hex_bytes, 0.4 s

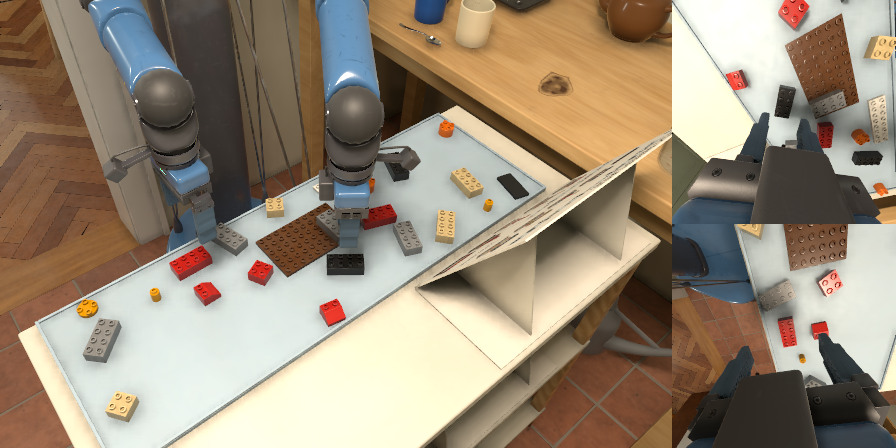R -214 684 637, 0 100 0, 63 0 -78, 94. L 37 693 622, 0 100 0, -5 0 100, 41. Base. Camera 804, 2 74 67, 100 -3 0

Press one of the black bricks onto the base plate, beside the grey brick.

8037FA9FA8008008000007F67FD9FC8008008008F7800800800
